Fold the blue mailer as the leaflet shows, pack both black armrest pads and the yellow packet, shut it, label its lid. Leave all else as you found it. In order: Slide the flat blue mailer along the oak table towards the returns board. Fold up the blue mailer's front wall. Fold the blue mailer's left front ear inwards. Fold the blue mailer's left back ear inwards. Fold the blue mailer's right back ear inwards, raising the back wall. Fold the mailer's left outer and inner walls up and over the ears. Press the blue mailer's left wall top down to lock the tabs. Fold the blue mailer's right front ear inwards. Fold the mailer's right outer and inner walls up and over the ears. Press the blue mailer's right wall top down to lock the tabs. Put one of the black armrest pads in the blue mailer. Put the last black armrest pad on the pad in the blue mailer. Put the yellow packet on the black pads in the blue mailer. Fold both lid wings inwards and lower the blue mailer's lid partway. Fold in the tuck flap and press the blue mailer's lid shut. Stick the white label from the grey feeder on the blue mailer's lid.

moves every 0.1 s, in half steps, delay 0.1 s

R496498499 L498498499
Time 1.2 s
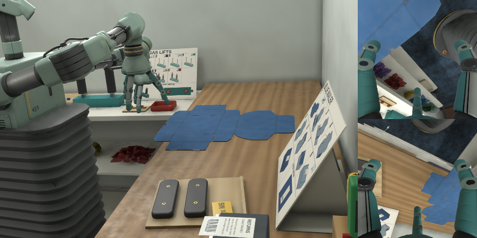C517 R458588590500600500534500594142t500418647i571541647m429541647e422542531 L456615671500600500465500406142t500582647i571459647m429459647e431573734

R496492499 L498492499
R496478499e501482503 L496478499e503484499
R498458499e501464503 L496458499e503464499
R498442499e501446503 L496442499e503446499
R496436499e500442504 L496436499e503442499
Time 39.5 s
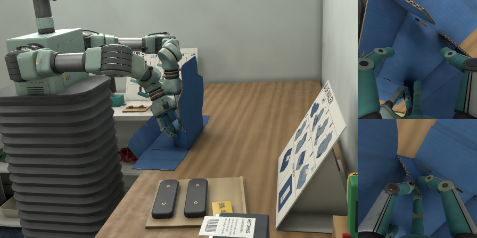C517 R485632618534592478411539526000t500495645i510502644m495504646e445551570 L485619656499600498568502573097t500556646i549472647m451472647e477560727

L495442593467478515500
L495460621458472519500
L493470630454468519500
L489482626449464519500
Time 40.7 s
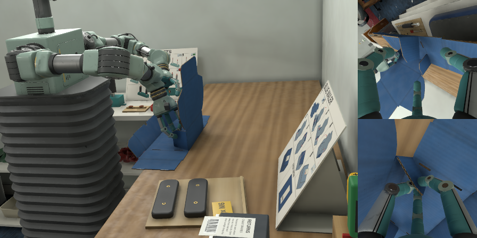C517 R485632618531593481411536527000t500495645i510502644m495503646e444552568 L475620699511561422508578562097t500557646i549472647m451472647e424566793

L494578517475474497500
L497566510483484496500
L499542503
hold
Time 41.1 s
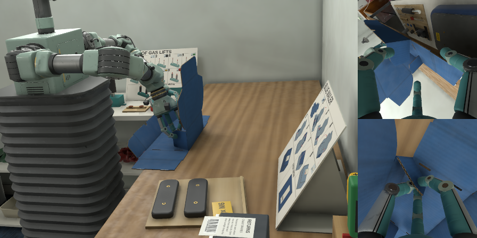C517 R485632618531593481410536527000t500495645i510502644m495503646e444552568 L475633702524549416500586550097t500557646i549472647m451472647e418568795

hold
hold
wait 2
L496496500
hold
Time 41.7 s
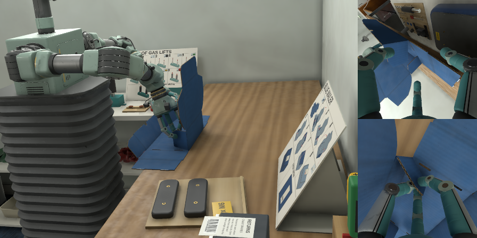C517 R485632618531593481411536527000t500495645i510502644m495503646e444552568 L475633702524548416500587550097t500557646i549472647m451472647e418569795

hold
hold
R497508499504498505500 L509512490t500496500i497502500m503502500
R497506499507498508500 L520524481500498500500t500495500i496503500m504502500
R497506499510498509500 L535524470m504502500
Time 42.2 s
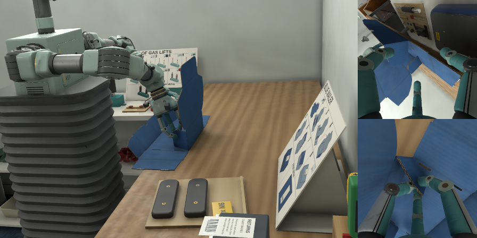C517 R485632618531593481410535527000t500495645i510502644m495503646e444552567 L475634702524549416501587550094t500555646i548472647m452472647e419571794

R499506498511498511500 L543510467501500497500t500497500i496502500m504502500
R497508497511500511500 L530484473504508488500t500496500i496502500m504502500
R497508497511500511500 L510466483508516473500t500494500i492504499m507505499
R497508497512500508500 L487454490513528458500t500498500i499501500m501501500
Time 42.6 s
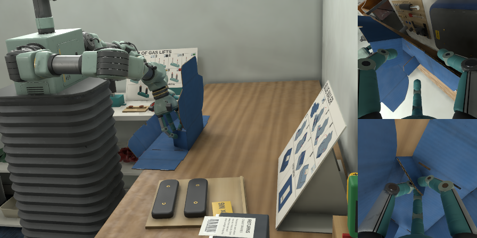C517 R485632618527595485409530528000t500496645i510502644m495503646e443553566 L481636697524548416502586550085t500551646i544475647m456474647e423576792

R497506497512498508500 L475454493514536445500
L471462492516542438500m498499500
L470472495516544438500i501499500
R498508501 L472478496516546438500
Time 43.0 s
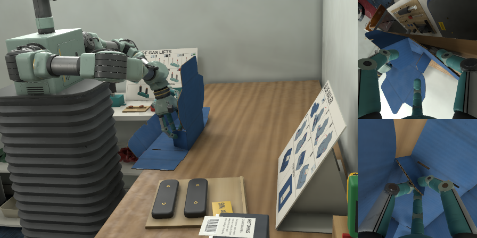C517 R485632618523597490408525529000t500495645i510502644m495503646e442554563 L479629696522548415536577553081t500549646i542476647m458476647e422572793

L472482496513546436500
L475486497513546436500
L478490498510544435500t500498500
L482494499510544433500
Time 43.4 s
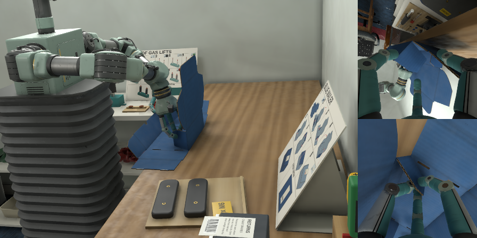C517 R485632618523597490408525530000t500495645i510502644m495503646e442554563 L474626695517548414577548542082t500550646i542475647m458476646e420570794

L484498498510542433500
L485498495509542432500t500498500
L487500495511540431500t500498500
L488500492511538431500
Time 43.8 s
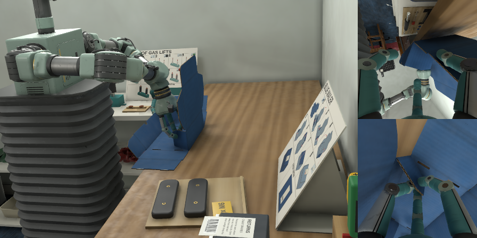C517 R485632618523597490408525530000t500495645i510503644m495503646e442554563 L471626695514547413596516524082t500549647i542475647m458476646e419571794

L492502490513536430500t500498500
L494502490512536428500
L495502489511532433500
L495502493506522452500
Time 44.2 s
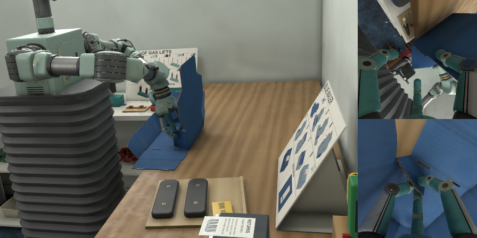C517 R485632618523597490408525530000t500495645i510503644m495503646e442554563 L470627694514547413597474502080t500547647i542475647m458476646e419572794

Lt500501500
L497498497501504493500
Lt500502500
hold
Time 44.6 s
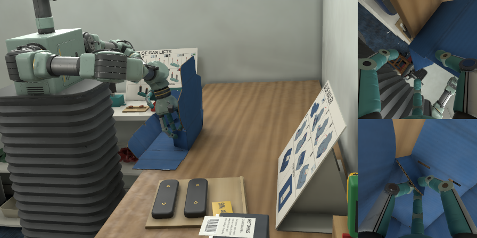C517 R485632618523597490408525529000t500495645i510503644m495503646e442554563 L470627693516547413589455492080t500547647i542475647m458476646e418573794

Lt500502500
Lt500502500
R497508499504498505500
R497508497507498508500 Lt500502500
R497506497511500511500
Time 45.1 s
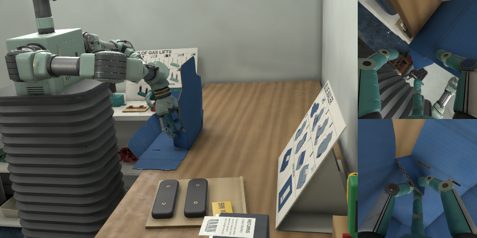C517 R485632618522597491407524529000t500496645i510503644m495503646e442554563 L470627693515547413589455491081t500548646i542475647m458476646e418573794

R498506496511500511500
R499506498511498511500 Lt500502501
R499508498509498511500
hold
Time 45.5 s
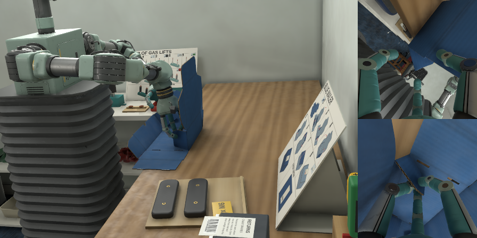C517 R486632618516599496406517530000t500496645i510503644m495504646e441555562 L470627693515547413589455491082t500549647i542475647m458476646e418573794

Lt500501500
L499498498
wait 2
R497508497506500504500 Lt500500499
R497508497509500507500
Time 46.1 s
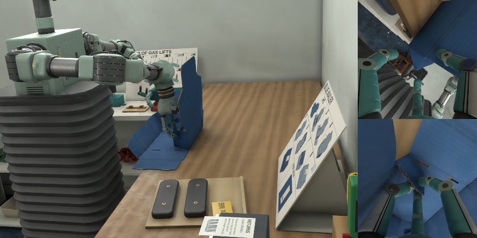C517 R486632618515599497406515530000t500496645i510503644m495504646e441555562 L470627693515547413589455491082t500550647i542475647m458476646e418574794

R497508497510500509500
R497508497510498509500
R498506496510498509500
R498508496510498509500 Lt500500501
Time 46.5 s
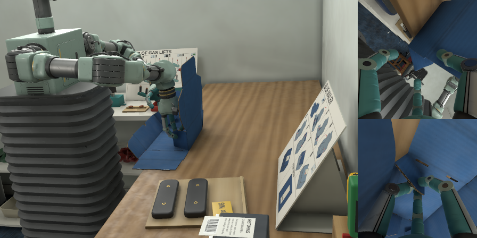C517 R486632618511599500406511531000t500496645i510503644m495504646e441556561 L470627693515547413589455491082t500549646i542475647m458476646e418574794

R497508499509500507500 Lt500499501
hold
hold
hold
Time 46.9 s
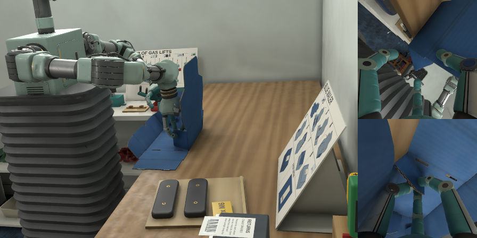C517 R486631618509600504405507531000t500495645i510502644m495503646e440557560 L470627693516547413589455491081t500549647i542475647m458476646e418573794

R496510500504498505500
R496510500507498508500 L497498497500502496500
R497510499508500510500 L495500487504506477500
R497510499510500509500 L490502476508510456500
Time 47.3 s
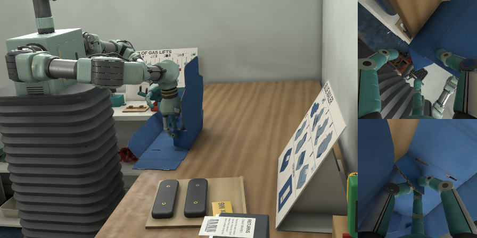C517 R486631618507600506405504531000t500495645i510502644m495503646e440557560 L470627693516547413587452490082t500549647i542475647m458476646e418574794

L488506466512512443500
L488506464513510441500t500499499
L490504465511508452500
L492500469507504465500
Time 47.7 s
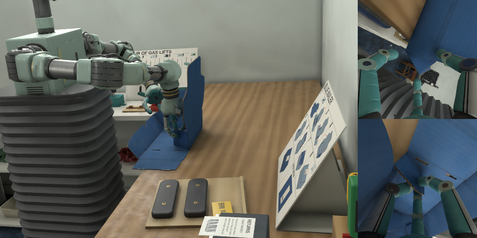C517 R486631618505600508405503531000t500495646i510502644m495503646e440558559 L468629688525546415569430482081t500549647i542475647m458476646e419575794

L493498468505500476500e503532490
L494498470503498481500e493546488
L496498474502498484500e488548487
L498498486502498488500e490532491
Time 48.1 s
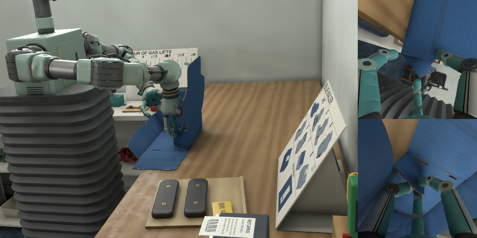C517 R486631618505600508405503531000t500495646i510502643m495503646e440558559 L468629683531544416558421480081t500548646i542475647m458476646e419580792

L500498494t500501501e496516495
hold
hold
Lt500501500
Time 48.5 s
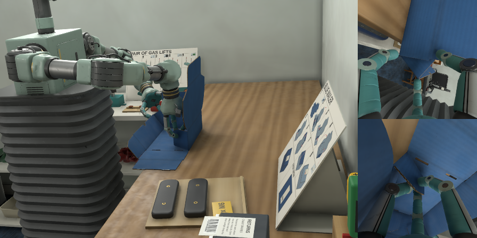C517 R486631618505600508405503531000t500495646i510502643m495503646e440558559 L468629682534543416555419480081t500548647i542475647m458476646e417584791

L502498495
R494512500502500504500 L513496488502500499500
R494512500501500502500 L520494481503500497500t500501500
R494512500500500500500 L528490478503502497500
R494512500499498498500 L529490475503506497500
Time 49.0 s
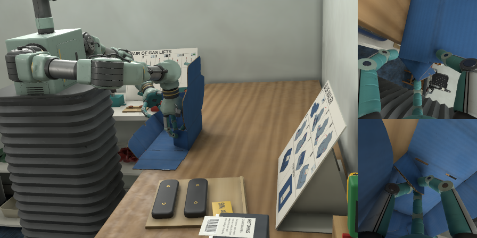C517 R486631618506600507405503531000t500495645i510502643m495503646e440557560 L470629680534544417554419479081t500548646i542475647m458476646e419586790

R494512500499498498500 L529490475504514498500
L529494475506522500500
R494510500500500500500 L525496477504528500500
L523498478504532500500
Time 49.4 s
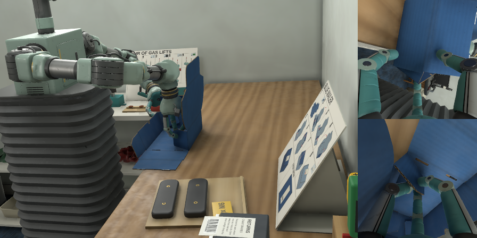C517 R486631618508600505405506531000t500495645i510502644m495503646e440557560 L475627678529544415552418475082t500549646i542475647m457475646e425585788

L519500477504534500500m501501501
L512504478509540501500m502501501
L507508480511544500500
L504510483514548497500t500501501
